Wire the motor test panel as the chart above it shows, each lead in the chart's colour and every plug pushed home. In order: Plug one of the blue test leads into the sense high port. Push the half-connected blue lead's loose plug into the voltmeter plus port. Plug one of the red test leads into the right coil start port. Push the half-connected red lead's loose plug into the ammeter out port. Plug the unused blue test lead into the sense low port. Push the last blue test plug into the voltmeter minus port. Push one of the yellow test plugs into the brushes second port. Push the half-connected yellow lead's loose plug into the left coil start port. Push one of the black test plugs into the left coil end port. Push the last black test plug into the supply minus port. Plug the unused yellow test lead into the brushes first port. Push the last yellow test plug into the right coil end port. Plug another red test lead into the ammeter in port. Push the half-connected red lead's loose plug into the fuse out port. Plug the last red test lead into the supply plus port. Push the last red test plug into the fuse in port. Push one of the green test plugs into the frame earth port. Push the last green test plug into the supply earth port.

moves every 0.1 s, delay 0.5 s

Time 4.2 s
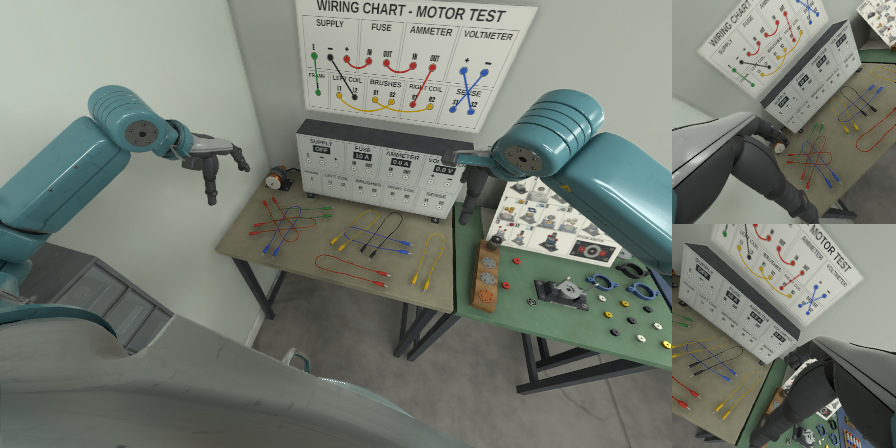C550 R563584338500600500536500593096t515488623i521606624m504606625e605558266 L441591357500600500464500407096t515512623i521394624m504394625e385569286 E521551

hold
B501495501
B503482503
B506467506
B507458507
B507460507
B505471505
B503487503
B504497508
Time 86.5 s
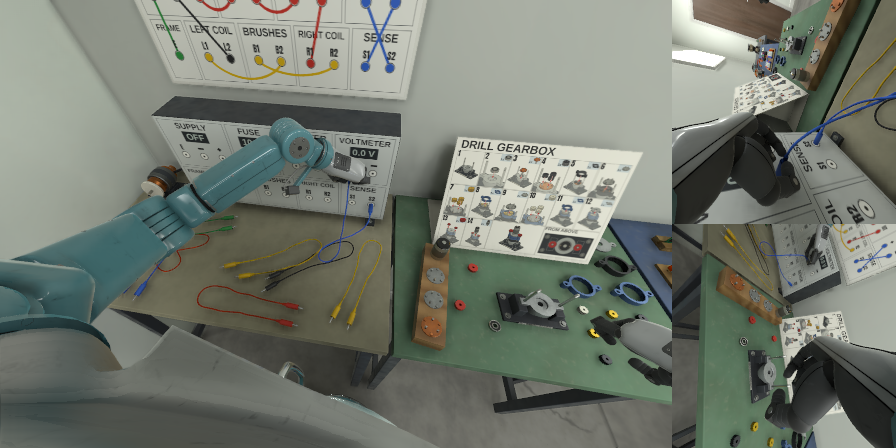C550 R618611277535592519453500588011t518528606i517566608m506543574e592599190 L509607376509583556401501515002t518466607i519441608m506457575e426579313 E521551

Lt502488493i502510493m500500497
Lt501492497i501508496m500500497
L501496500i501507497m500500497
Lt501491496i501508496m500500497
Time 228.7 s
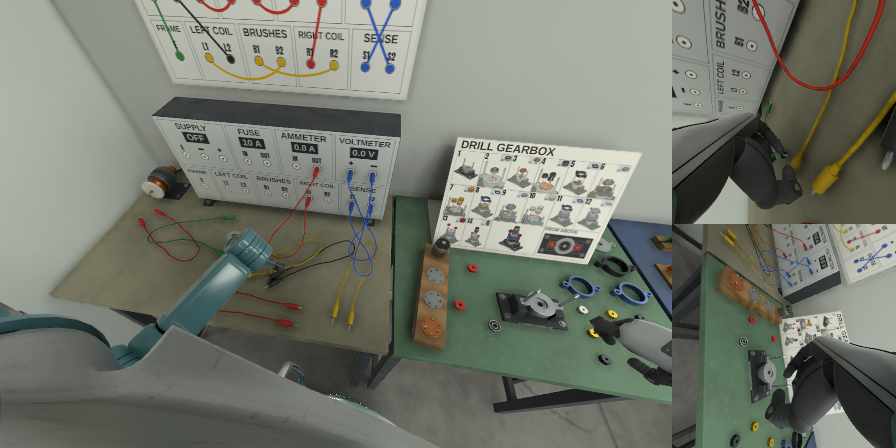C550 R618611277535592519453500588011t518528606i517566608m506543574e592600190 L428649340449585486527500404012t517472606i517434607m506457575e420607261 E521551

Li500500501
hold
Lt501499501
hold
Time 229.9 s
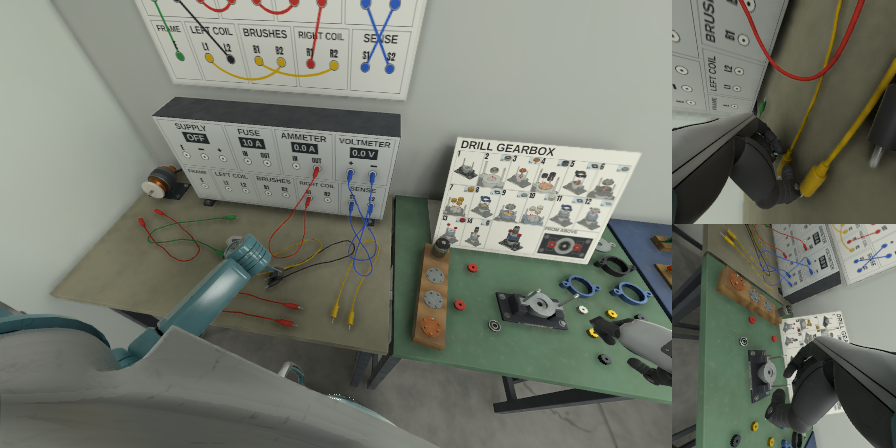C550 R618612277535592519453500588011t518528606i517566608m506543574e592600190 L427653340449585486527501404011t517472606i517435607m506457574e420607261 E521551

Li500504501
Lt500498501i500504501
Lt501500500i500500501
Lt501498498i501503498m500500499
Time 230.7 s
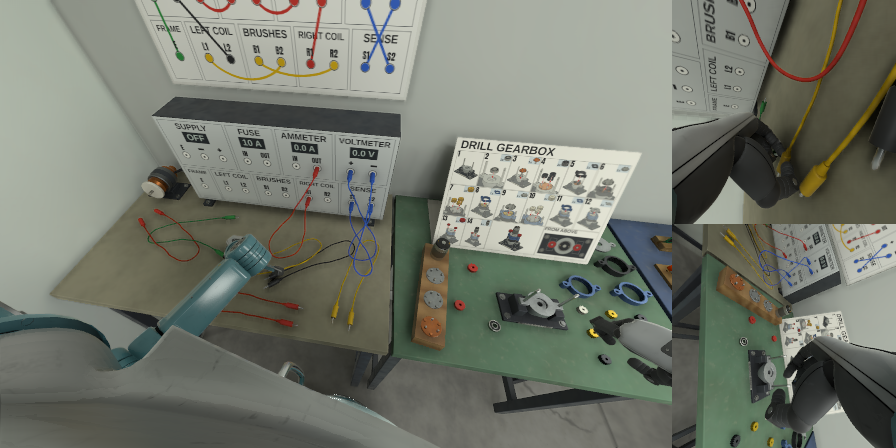C550 R618612277535592519453500588011t518528606i517566608m506543574e592600190 L427652341449585487527501404002t517466607i518441608m506457574e420607261 E521551

L501482500t501492497i502508497m500500497e495498504
L504471502500501500500t501495498i501505498m500500497
L509459505500506500500t500496499i500504499m500500497
L512451508500513500500m500500497
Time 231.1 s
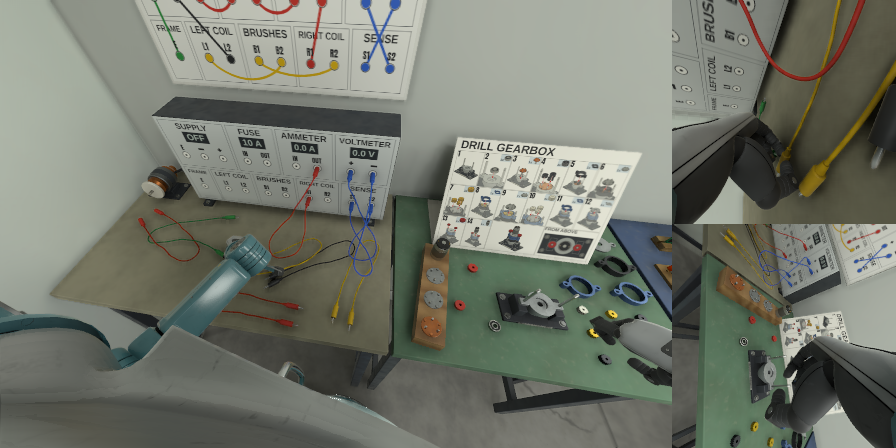C550 R618612277535592519453500588011t518528606i517566608m506543574e592600190 L427653340449585486527501404001t518466605i518442606m506457572e420607261 E521551

L514452511499521499500t500496498i500504498m500500497
L514458514499527499500t501495497i501505497
L515471516500531500500t501493496i501506496m500499498
L516485516500533500500t501492496i502507496e471482507
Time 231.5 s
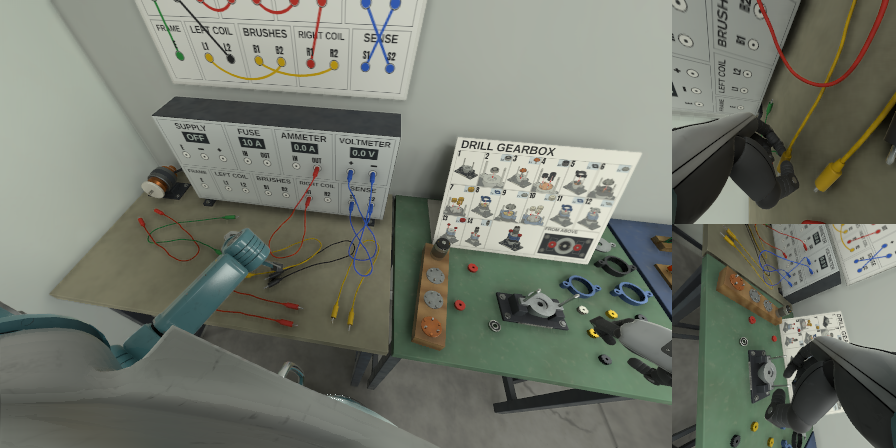C550 R618611277535592519453500588011t518528606i517566608m506543574e592600190 L428643341449585487526500403001t518466606i519442607m506457568e418606263 E521551

L516495515500533499500t501491496i502508496m500499499e469480505
L516499515500533498500t501490495i502509495m500499499
L516501516500533499500
L515501516500533499500t501489495i501510495
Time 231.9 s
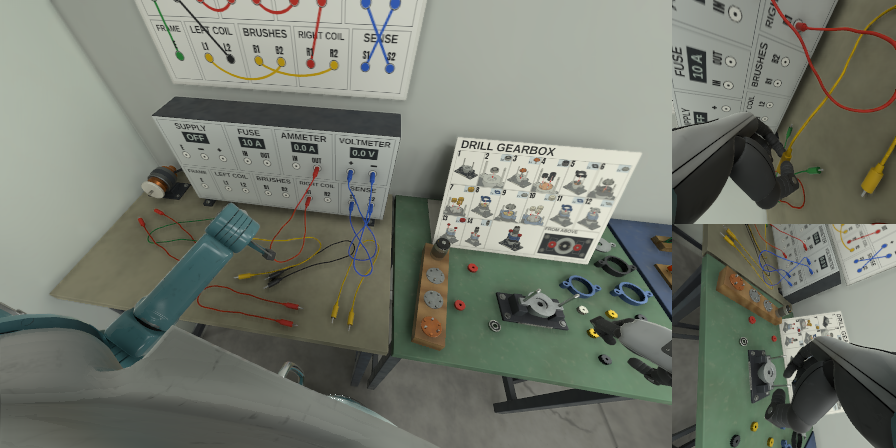C550 R618611277535592519453500588011t518528606i517566608m506543574e592600190 L434624346448585504493500400001t518466606i518442608m506457564e410601268 E521551

L515501516499533499500
L516501516499533499500
L516501516499533499500
L516503516499533498500
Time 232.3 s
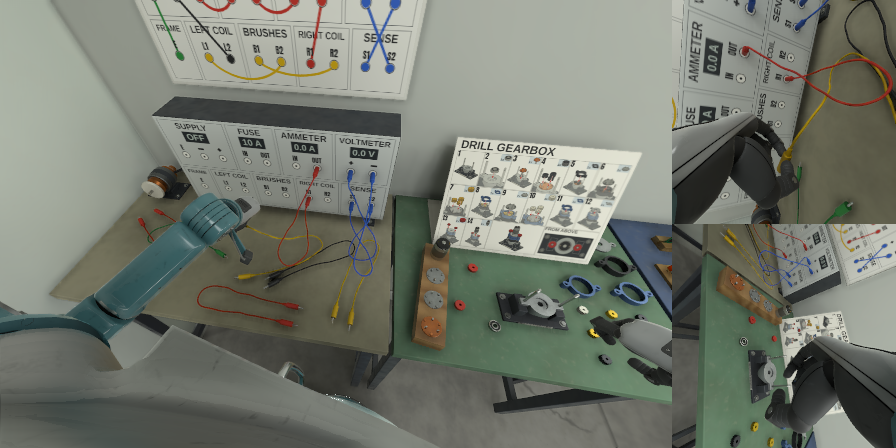C550 R618611277535592519453500588011t518528606i517566608m506543574e592600190 L441622354456586528447500415002t518465606i520442608m506455563e398592271 E521551

L515510517499533498500
L513519519499532499500e511494526
L512525522500529500500
L514528523500524499500
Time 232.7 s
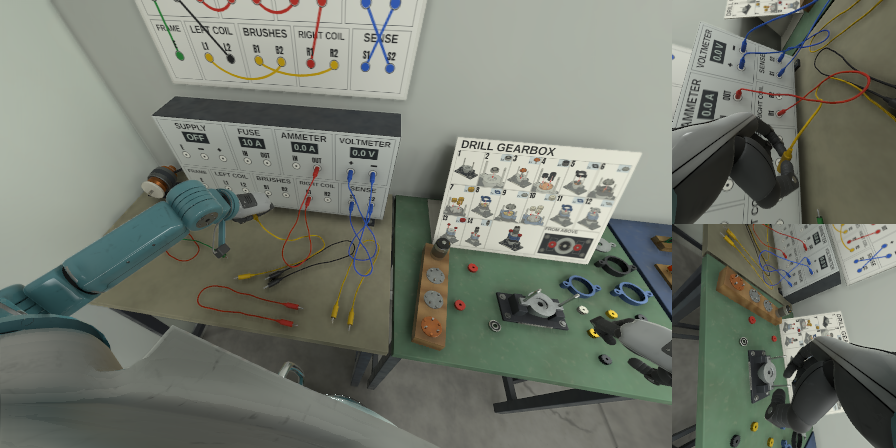C550 R618611277535592519453500588011t518528606i517566608m506543574e592600190 L449622361474586544413499450002t518465606i519442608m506455563e389579280 E521551

L512521525500516499500
L509512526500509500500
L505505521
L503502514
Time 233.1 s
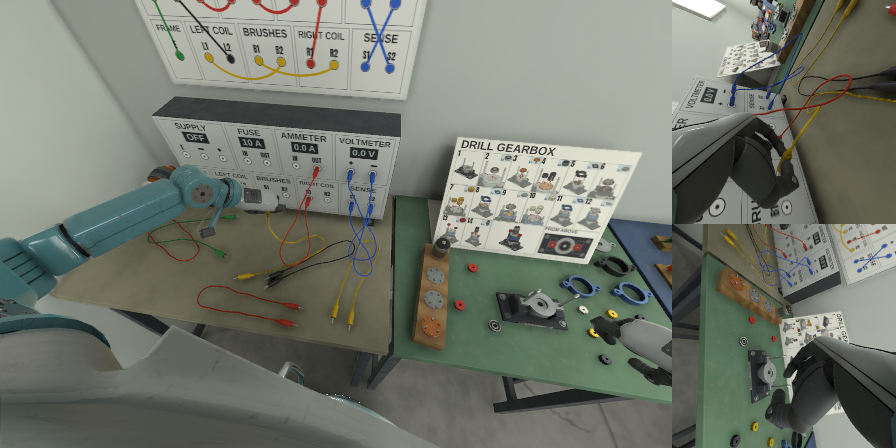C550 R618611277535592519453500588011t518528606i517566608m506543574e592600190 L456627369497587549400500495002t518465606i519442608m506455563e393575291 E521551

L501501507t501493497i500508496
Lt501496498i500505497
hold
hold
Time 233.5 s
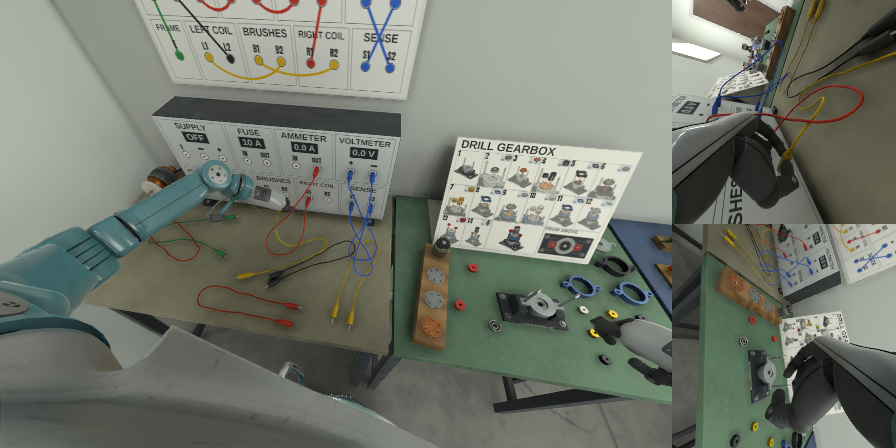C550 R618611277535592519453500588011t518528606i517566608m506543574e592599190 L461635379509587549401501516002t518465606i519442608m506455563e405580300 E521551

hold
hold
hold
hold
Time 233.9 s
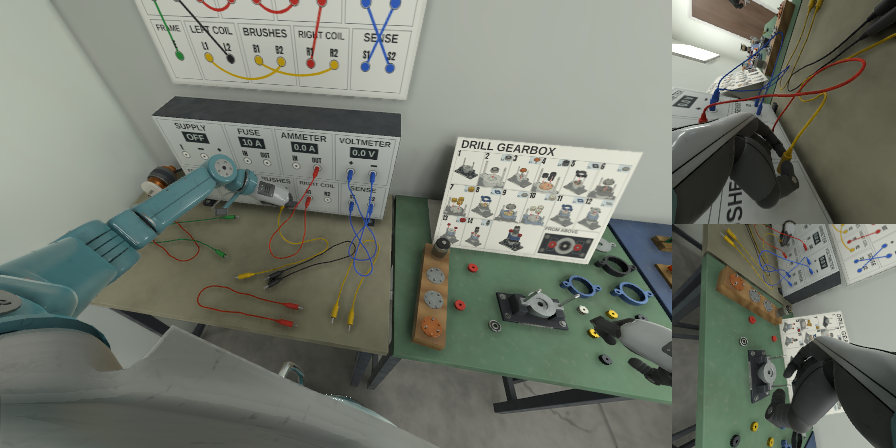C550 R618611277535592519453500588011t518528606i517566608m506543574e592600190 L461635382508587549401500516002t518466607i518442608m506455563e407580301 E521551

hold
hold
L500500501500501500500
L500500502500502500500
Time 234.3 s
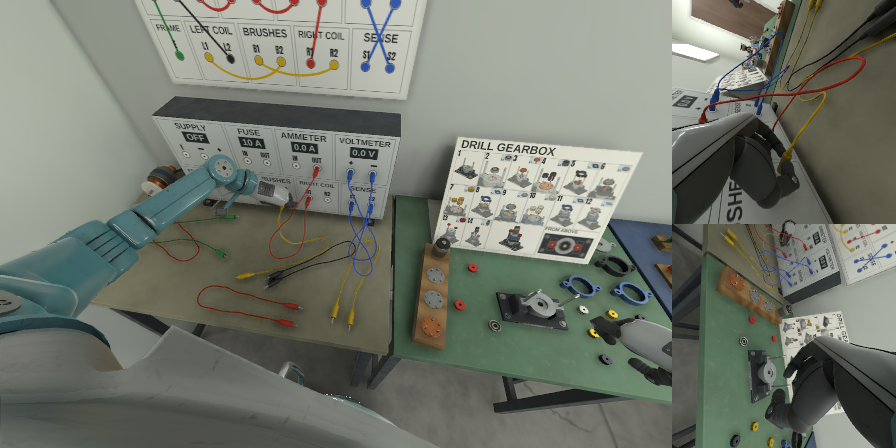C550 R618611277535592519453500588011t518528606i517566608m506543574e592600190 L461635382508587549401500516002t518466607i519442608m506455563e407580301 E521551

L500500503500503500500
L500500503
L500500504500501500500
L501500505500501500500
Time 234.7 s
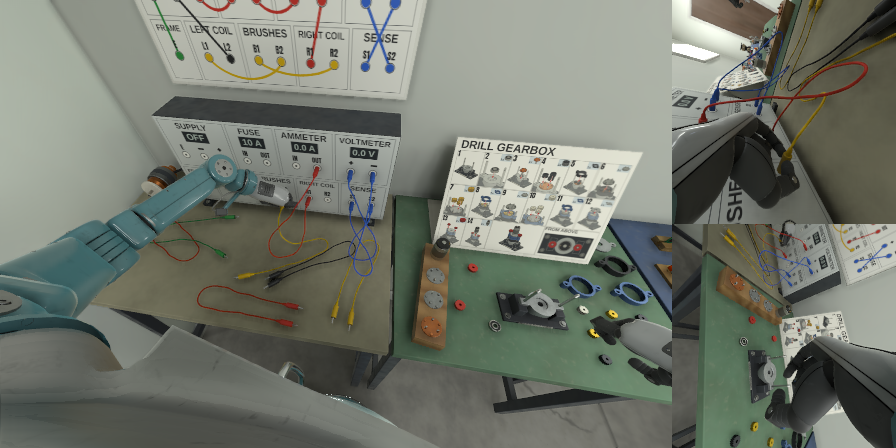C550 R618611277535592519453500588011t518528606i517566608m506543574e592600190 L461635382508587549401500516002t518466607i519442608m506455563e407580301 E521551

L501500506
L501500506
L501500505
L501499504
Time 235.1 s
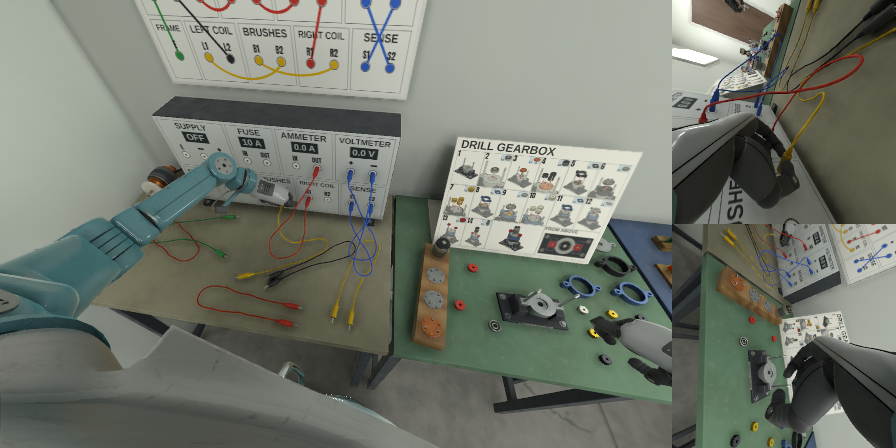C550 R618611277535592519453500588011t518528606i517566608m506543574e592600190 L461635383510587549402500519002t518466607i519442608m506455563e409580303 E521551

Lt499493497i501506497
Lt499492496i501507496
Lt499491496i501508496
L500500503t499488494i502511494m500500501
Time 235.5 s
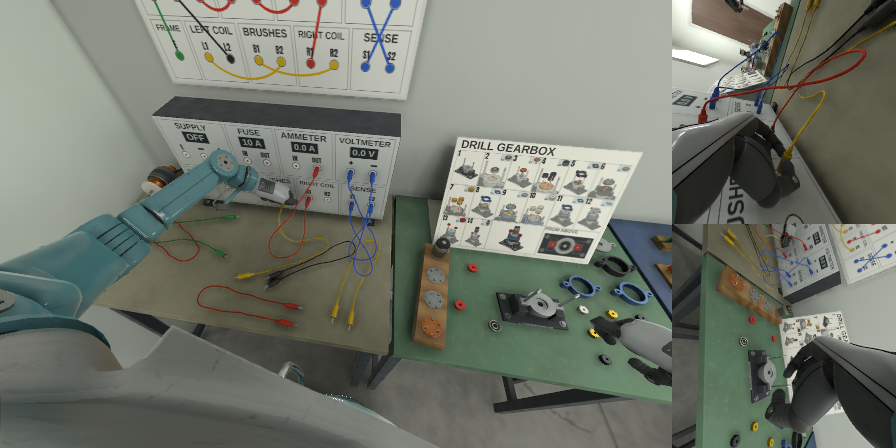C550 R618611277535592519453500588011t518528606i517566608m506543574e592600190 L462635385510587548402500520002t519466606i519442607m506455563e411580305 E521551

L500499505501501500500t501480488i504518488
L500499507501502500500t502474483i505523483
L501499508500503500500t502474482
L501499509500503500500m500500499
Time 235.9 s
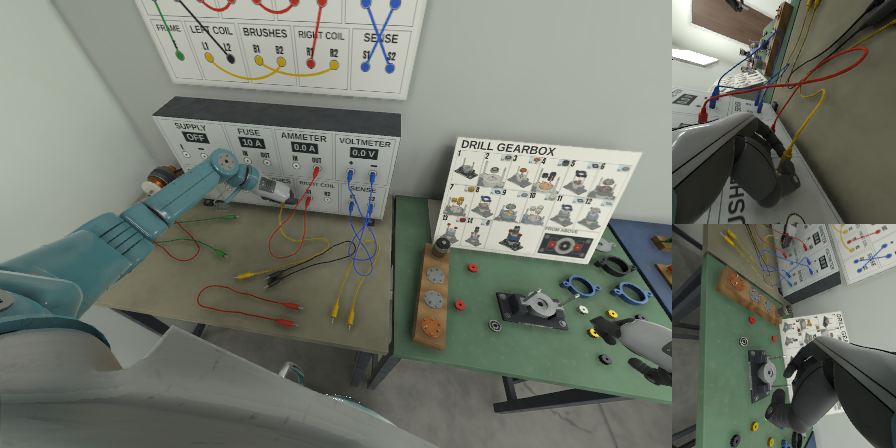C550 R618611277535592519453500588011t518528606i517566608m506543574e592600190 L462635386510587548402500520002t519466606i518442607m506455563e412580305 E521551

L500498510501502500500
L500498511501502500500i505524482
L500498512501502500500
L500498513501502500500
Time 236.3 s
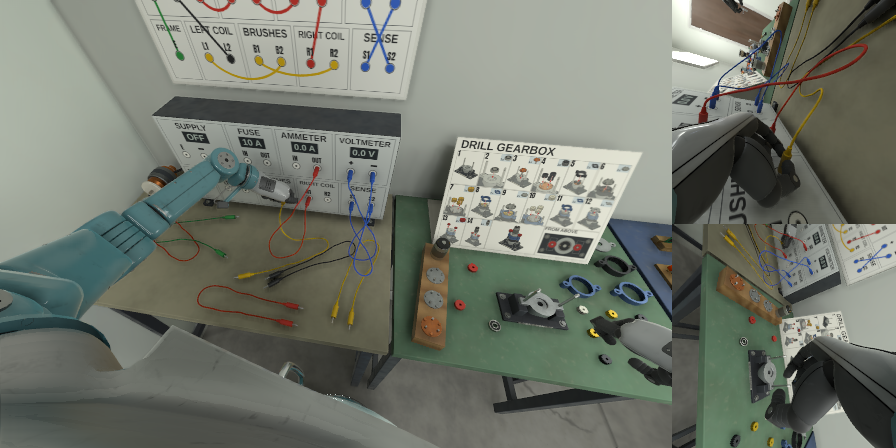C550 R618611277535592519453500588011t518528606i517566608m506543574e592600190 L462636387511587548403500522001t520465607i519442607m506455564e414580306 E521551

L500498515501502500500
L501497516501502499500
hold
Lt498478486i505524483
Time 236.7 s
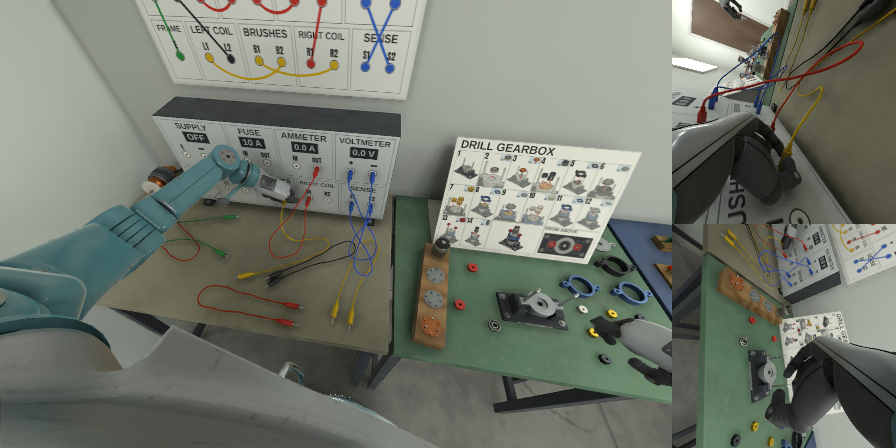C550 R618611277535592519453500588011t518528606i517566608m506543574e592600191 L462636388513587547404500527000t523463606i519442607m506455563e417579309 E521551

hold
L502496509501499500500
L500501502500500500500
hold
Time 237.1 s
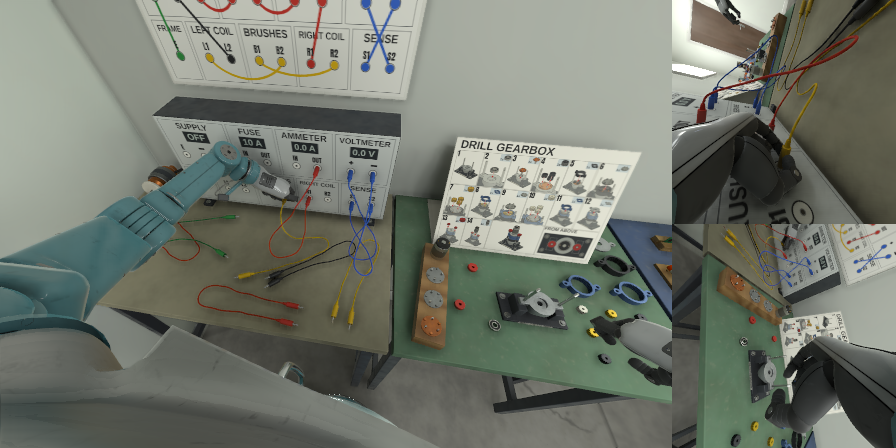C550 R618611277535592519453500588011t518528606i517566608m506543574e592600190 L462636390515587546405500531000t524462604i519442607m506455563e420577312 E521551

hold
L501501503
L500501501500500500500
hold
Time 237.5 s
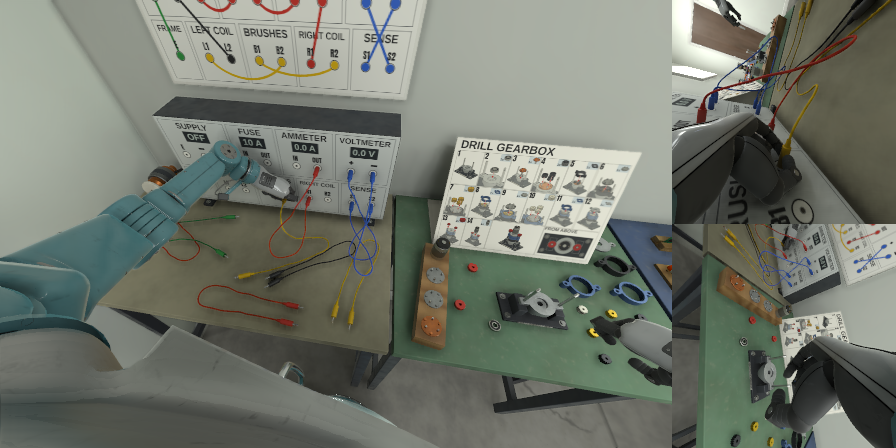C550 R618611277535592519453500588011t518528606i517566608m506543574e592600191 L462636390515587546405500531000t524462604i519442608m506455563e420578312 E521551

hold
hold
L500500500
hold
hold
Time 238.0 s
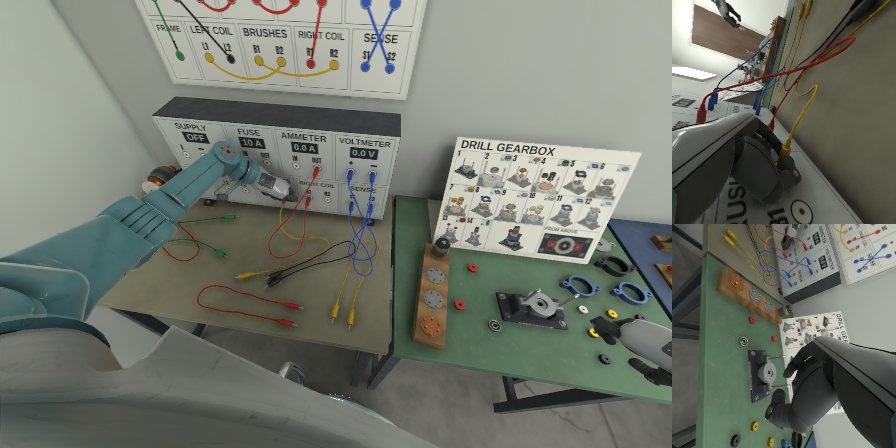C550 R618611277535592519453500588011t518528606i517566608m506543574e592600190 L462636390516587546405501532000t522462604i518442608m506455563e420578311 E521551

hold
hold
L501499503t499487492i503515491
L502497508501499500500t500499499i500502499
L502496510t500501500i500499500
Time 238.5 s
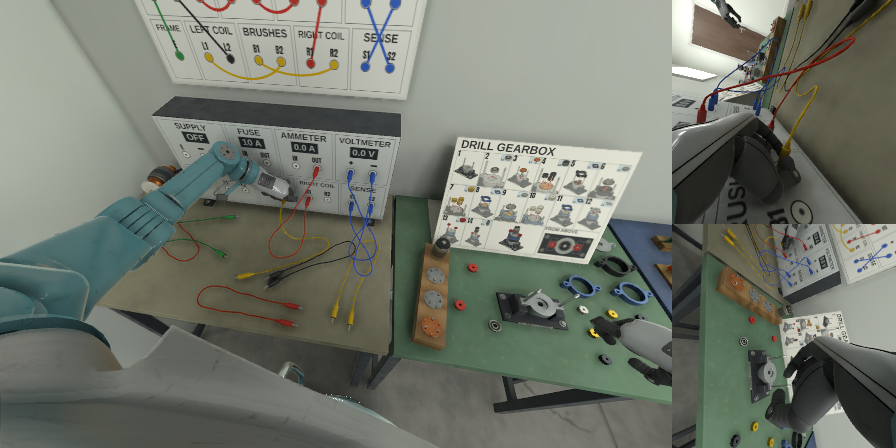C550 R618611277535592519453500588011t518528606i517566608m506543574e592600190 L462636389516587546405501532000t522462605i518442608m506455563e419578311 E521551

L502496509t499502500
Lt499502500i500499499
L501498505t499502500i500498499
Lt497508502i499494499m500500503
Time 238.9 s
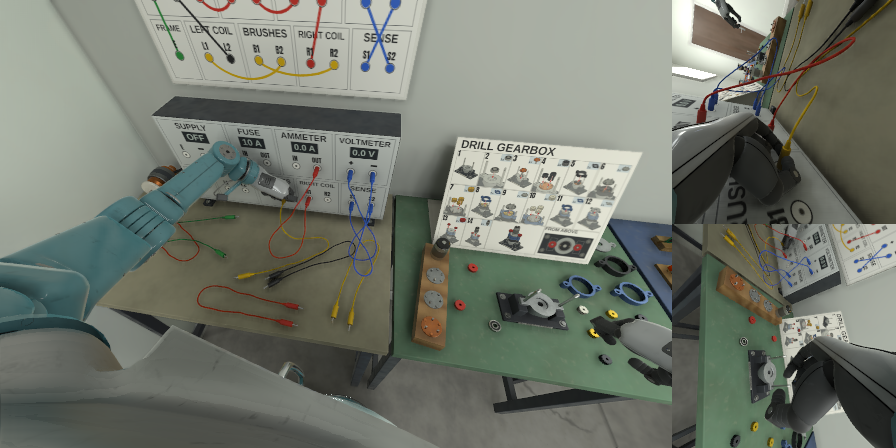C550 R618611277535592519453500588011t518528606i517566608m506543574e592600190 L462636390516587546405500532000t523462604i519442608m506455563e420577312 E521551

Lt495510503i499494500m501501505
Lt494510503i500497500m501501511
L500499505500499500500t492509502m500500509
Lt491508501i500501500m500500507
